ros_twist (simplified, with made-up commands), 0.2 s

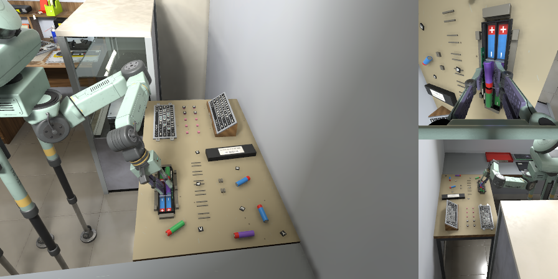R 632 -204 842, 45 1 -89, -89 -2 -45, 23. Base. Camera 675 -835 1554, 13 77 -62, 99 -12 6

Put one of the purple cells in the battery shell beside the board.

twist: {linear: {x: 0.020, y: 0.039, z: 0.018}, angular: {x: -0.03, y: 0.89, z: 0.00}}
gripper: {position: 0.011}
cmd_vel: {linear: {x: 0.000, y: 0.000}, angular: {z: 0.00}}
